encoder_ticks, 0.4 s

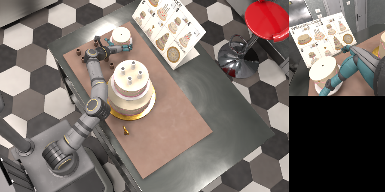R joints -8 69 64 75 47 -63 -9, 611 396 105, 60 64 -48, 72 -70 -4, 81, tips 13 -30 90, 18 109 90, 4 110 91. Torso joints 539. Base. Camera 123 -376 1570, 27 28 -92, 83 -55 8
1958,2829,2775,2897,2588,1336,1948,81,13,-30,90,18,109,90,4,110,91,539,0,0,2048

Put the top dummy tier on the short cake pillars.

1897,2880,2757,2781,2582,1369,1923,81,13,-23,95,18,104,94,3,105,95,539,0,0,2048
